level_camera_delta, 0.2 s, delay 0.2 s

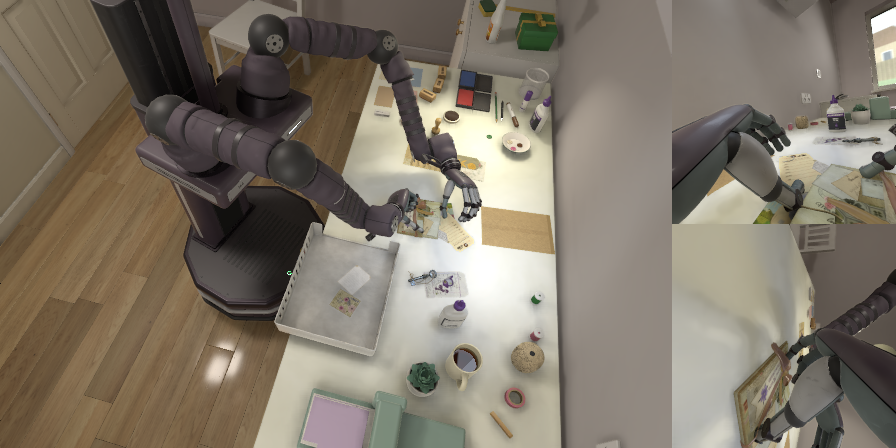R 254 1118 779, 71 69 15, -20 -1 98, 70, tips 15 -17 139, 15 101 141, 7 35 80, -9 32 70, -22 32 63. L 370 1097 759, -13 60 -79, -53 63 57, 53, tips 15 -7 137, 21 -75 141, 4 -75 141, -12 -75 136, -28 -77 121. Camera 1131, 0 83 55, 100 0 0

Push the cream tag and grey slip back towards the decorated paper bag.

R500503499500501500499t504501501i501499500m500500500r500500500l500500500 L523501485500498500508t499508500i500500500m500500500r500500500l500500500
